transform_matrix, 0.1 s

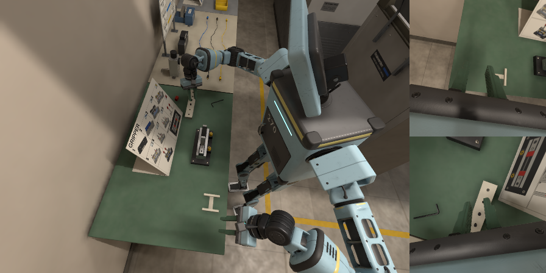R 402 -383 135, -3 31 -95, 97 24 4, 22. L 409 316 236, 62 -25 -74, -36 -93 0, 30. Base. Camera 539 392 984, -15 -51 -85, -98 20 6
right matrix: -0.239 0.970 -0.034 0.402 0.922 0.238 0.306 -0.383 0.305 0.042 -0.951 0.135; gripper: 0.022
left matrix: 0.691 -0.364 0.624 0.409 -0.267 -0.931 -0.247 0.316 0.672 0.004 -0.741 0.236; gripper: 0.030
base: 0.000 0.000 0.000

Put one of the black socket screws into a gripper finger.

right matrix: -0.379 0.924 -0.052 0.402 0.887 0.379 0.264 -0.390 0.263 0.054 -0.963 0.124
left matrix: 0.692 -0.365 0.623 0.409 -0.269 -0.931 -0.247 0.316 0.670 0.003 -0.742 0.236
